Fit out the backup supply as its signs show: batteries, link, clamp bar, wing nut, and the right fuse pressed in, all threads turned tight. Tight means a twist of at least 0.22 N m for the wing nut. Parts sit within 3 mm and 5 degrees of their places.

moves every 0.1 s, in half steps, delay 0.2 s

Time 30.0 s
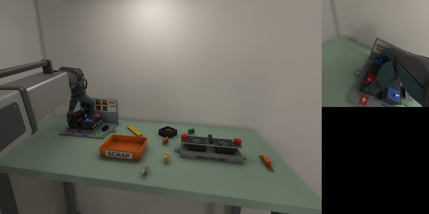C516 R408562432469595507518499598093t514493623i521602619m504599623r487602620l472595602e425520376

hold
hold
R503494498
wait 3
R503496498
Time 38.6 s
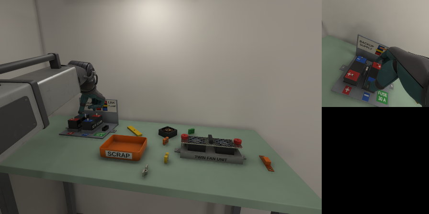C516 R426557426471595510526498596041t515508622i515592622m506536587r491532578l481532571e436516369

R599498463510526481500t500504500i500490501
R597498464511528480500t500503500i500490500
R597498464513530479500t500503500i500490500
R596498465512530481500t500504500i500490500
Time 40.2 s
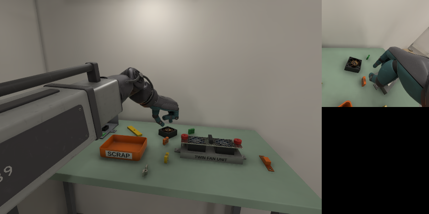C516 R512555395513595530587475541009t515528622i516568623m506536586r491532578l481532570e473520343

R599500471500528507500
R600500470495528512500
R600500470495528515500
R604502468495528515500
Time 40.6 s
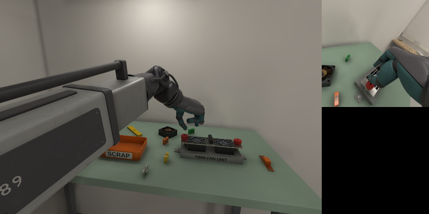C516 R534555388514595527596480521013t515525622i515570623m506536586r491532578l482532571e488519343

R601502467495526515500
R599502468494524513500
R598502469495522512500
R599504468496520509500
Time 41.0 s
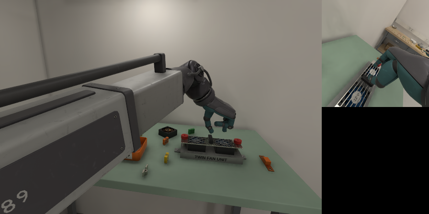C516 R556556380507598521600492502013t515525622i515570623m506536586r491532578l482532571e508515345

R596506470497518506500
R590508471499518505500
R580510474499514503500
R566512478500512500500
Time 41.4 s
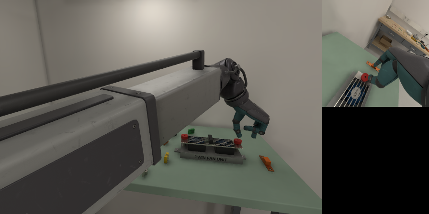C516 R577557373503598518599499487013t515525622i515570623m506536586r491532578l482532571e529513346

R547518485
R529524490499506498500
R513522495
R504516500
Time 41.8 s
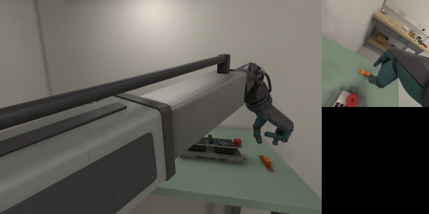C516 R590560369503598517598500480013t515525622i515570623m506536586r491532578l482532571e542515345

R501510502
hold
R498500501
hold
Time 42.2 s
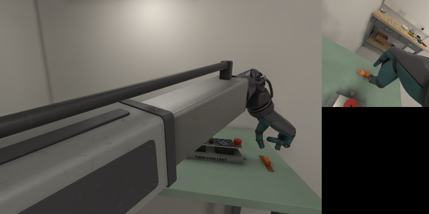C516 R591563368504598517598500478013t515525622i515570623m506536586r491532578l482532571e543518345

hold
hold
R498500501
R497500502
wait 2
R501502502
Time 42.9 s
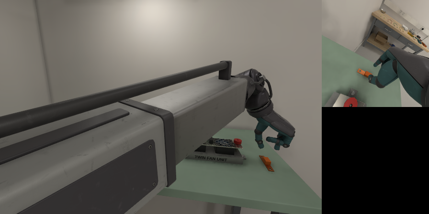C516 R590563368504598517598500478013t515525622i515570623m506536586r491532578l482532571e543518345

R500510500
R500520500
R500534500
R500540500500502500500
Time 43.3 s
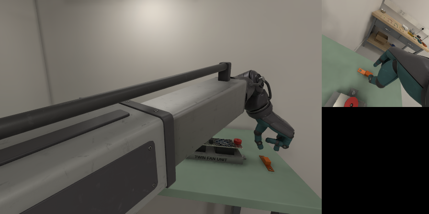C516 R590565368504598517598500478013t515525622i515570623m506536586r491532578l482532571e543519345

R500540500
R500534500
R500524500
R500514500
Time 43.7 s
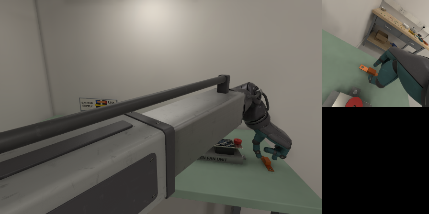C516 R590573368504598517597500478013t515525622i515570623m506536586r491532578l482532571e543526345

R501506502
hold
R498500501
hold
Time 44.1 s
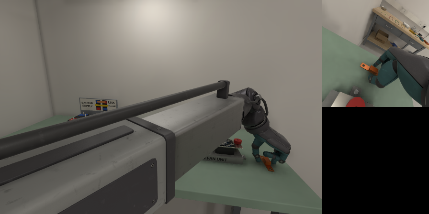C516 R591576368504598517597500478013t515525622i515570623m506536586r491532578l482532571e543529345

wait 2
Rt500504500i500494499
Rt500505500i500492499
Rt500505500i500494499
Rt500505500i500499500
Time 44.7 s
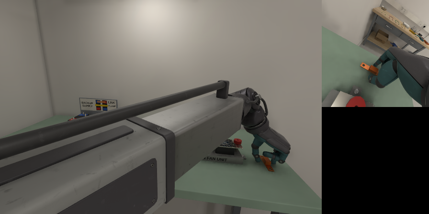C516 R590576368504598517597500478012t515525622i515569623m506536586r491532578l482532571e542529345

Rt500504500i500499500
Rt500504500i500501500
Rt500504500i500498500
Rt500504500i501496499
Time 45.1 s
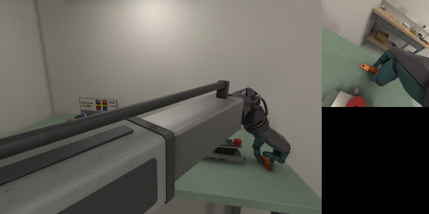C516 R590576368504598517597500478003t515532622i516564622m506536586r491532578l482532571e542529345

Rt500504500
Rt500502499i500498500
Rt501507497i501494499m500500498r500499497l501500498
Rt501511495i501489497m500498496r500499496l501499496
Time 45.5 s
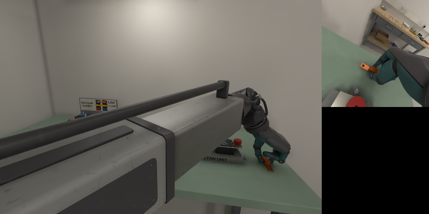C516 R590576368504598517597500478000t515534623i516562622m506536586r491532578l482532571e542529345

Rt501511496i502488497m500498496l502499496
Rt501511496i502488497m500498496r500499496l502499496
Rm500498496r500499496l502500496
Rm500499496r500499496l501499496
